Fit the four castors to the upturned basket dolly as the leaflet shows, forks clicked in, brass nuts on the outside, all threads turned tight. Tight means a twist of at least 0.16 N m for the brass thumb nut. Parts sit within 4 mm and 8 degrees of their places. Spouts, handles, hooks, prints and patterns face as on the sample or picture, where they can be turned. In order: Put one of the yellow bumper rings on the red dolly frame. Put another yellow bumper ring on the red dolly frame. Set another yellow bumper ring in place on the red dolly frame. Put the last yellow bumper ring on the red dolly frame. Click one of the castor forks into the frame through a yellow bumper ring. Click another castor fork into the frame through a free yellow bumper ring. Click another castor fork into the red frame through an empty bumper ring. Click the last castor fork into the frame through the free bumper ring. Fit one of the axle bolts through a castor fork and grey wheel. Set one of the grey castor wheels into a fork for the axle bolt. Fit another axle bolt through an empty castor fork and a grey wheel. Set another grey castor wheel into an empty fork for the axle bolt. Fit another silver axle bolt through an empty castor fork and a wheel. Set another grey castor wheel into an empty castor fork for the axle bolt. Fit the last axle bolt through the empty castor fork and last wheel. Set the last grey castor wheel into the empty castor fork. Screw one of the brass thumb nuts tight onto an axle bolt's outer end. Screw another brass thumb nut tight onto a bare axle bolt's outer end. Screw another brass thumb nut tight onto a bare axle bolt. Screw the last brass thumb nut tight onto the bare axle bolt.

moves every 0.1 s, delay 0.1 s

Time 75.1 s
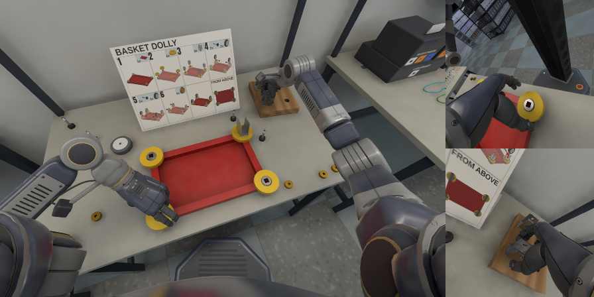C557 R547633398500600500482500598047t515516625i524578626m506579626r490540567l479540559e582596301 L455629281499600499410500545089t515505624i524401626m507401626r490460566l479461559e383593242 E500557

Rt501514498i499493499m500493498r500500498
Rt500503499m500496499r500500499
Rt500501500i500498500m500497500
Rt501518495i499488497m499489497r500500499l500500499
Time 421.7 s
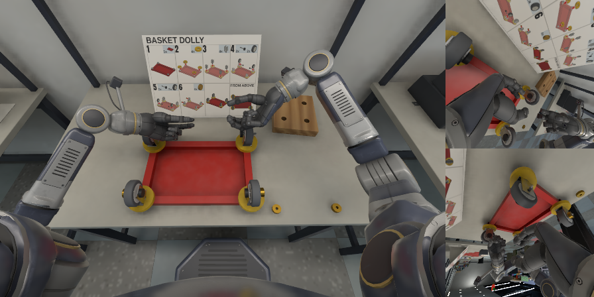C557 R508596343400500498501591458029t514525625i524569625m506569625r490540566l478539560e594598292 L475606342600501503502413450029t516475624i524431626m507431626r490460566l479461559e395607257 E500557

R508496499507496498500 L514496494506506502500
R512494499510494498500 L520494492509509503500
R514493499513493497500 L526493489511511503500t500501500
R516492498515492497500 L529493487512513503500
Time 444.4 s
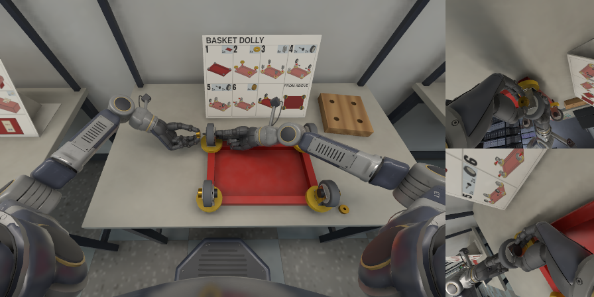C557 R499628346400500501501587550025t515527625i524567625m506567625r490540566l478539560e608592282 L478628346600501500501402518019t515471624i523437626m506439625r490457556l478458551e396598277 E500557

Rt500500499i499495500m500495500
Ri499494500m500495500
Rt500499500i500494500m500501500
Ri500494500 L500499499
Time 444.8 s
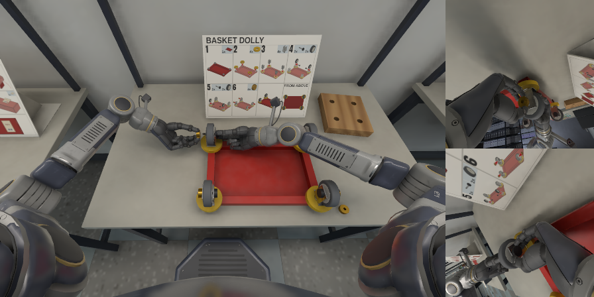C557 R499628346400501501501587550022t515526624i524563626m506563626r490540566l478539560e608592282 L478628346600501500501402518019t515471624i523437626m506439625r490457556l478458551e396598277 E500557

Rt500501500i500498499m500498499
Rt501508498i499495498m500494498r500500499l500500499
Rt501515497i498493497m500491498r500500497l501500497
Rt501516496i498491497m500492497
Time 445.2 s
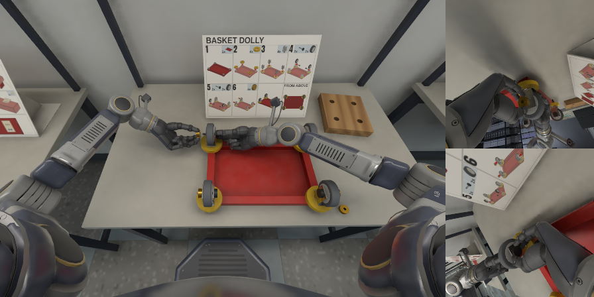C557 R499628346400500501501587550020t515527624i524561626m506562625r490540565l478539559e608592282 L478628346600501500501402518019t515471624i523437626m506439625r490457556l478458551e396598277 E500557

Rt501516496i498491497m500492497r500500497l501501497
Rr500500497l501501497
Lt501484495
Rr500500497l500500498
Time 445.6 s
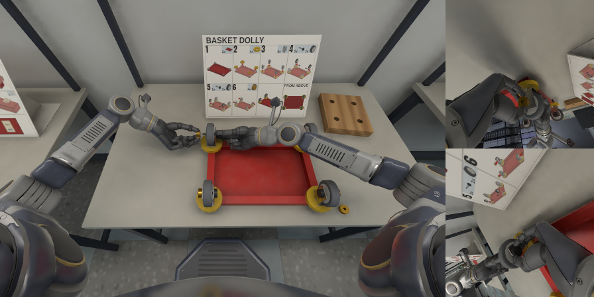C557 R499628346400500501501587550018t515528624i524561625m506562625r490540561l479540555e608592282 L478628346600501500501402518019t515471624i523437626m506439625r490457556l478458551e396598277 E500557

Rm499491496r500500497l500500498
hold
hold
Rr500501498l500501499
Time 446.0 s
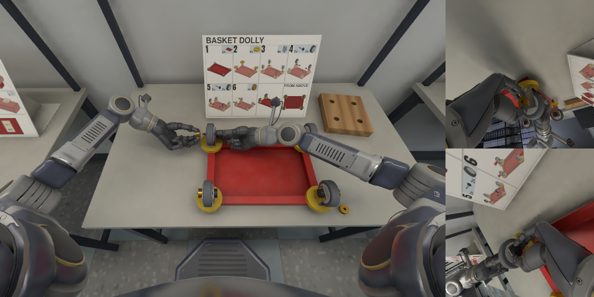C557 R499628346400500501501587550018t515528624i524561625m506562625r490540558l479540553e608592282 L478628346600501500501402518019t514471624i523437626m506439625r490457556l478458551e396598277 E500557

hold
hold
Rr499501499l500501499 L501499499500500501500
L502499499
L504499499501501502500
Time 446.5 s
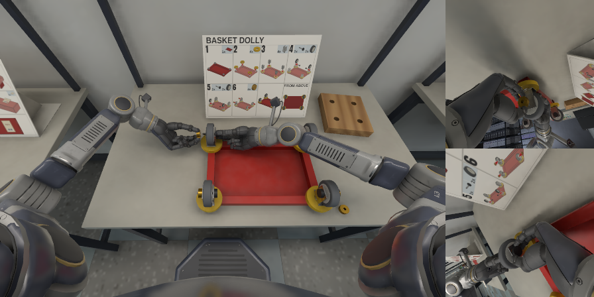C557 R499628346400500501501587550018t515528624i524561625m505562625r490541557l478541551e608592282 L478628346600502500502402518019t514471624i523437626m506439625r490457556l478458551e396598278 E500557

Rr500502499 L506499499
L506499499500500501500
L506499499
L506499499
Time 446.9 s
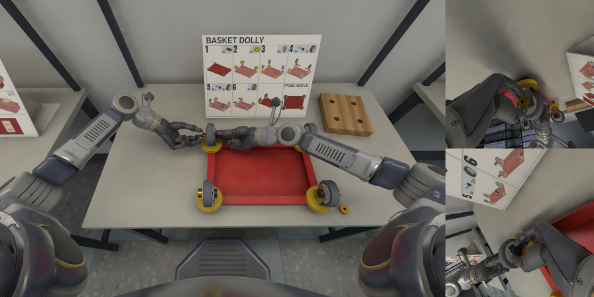C557 R499628346400500501501587550018t515528624i524561625m505562625r490543556l478542551e608592282 L480628346600504499504402517019t514471624i523437626m506439625r490457556l478458551e397597279 E500557

L505499498
L504499498
Lt503485495i499512496
L501499499
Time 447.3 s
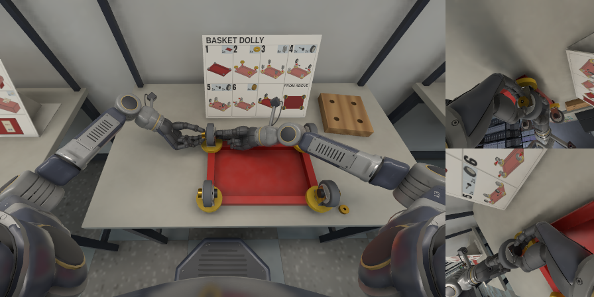C557 R499628346400500501501587550018t515528624i524561625m505562625r490543556l478542551e608592282 L482628346600504499504402517018t514471624i523437626m506438625r490457556l478458551e397597280 E500557

Rt500516495
hold
hold
hold
hold
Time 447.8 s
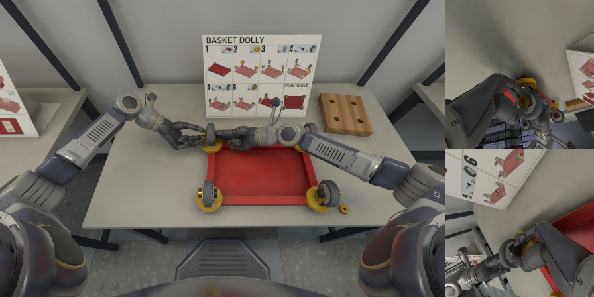C557 R499628346400500501501587550018t515528624i524561625m505562625r490543556l478542551e608592282 L482628346600504499504402517018t515471623i525437626m507439625r490457556l478458551e397597280 E500557

hold
R499499498489500500500 L501499499507500500500
R499499498478500500500e496487516 L501499499515501500500
R499499498466500500500 L501499498523501500500
R499499498457500501500 L501499498528501499500e498515475
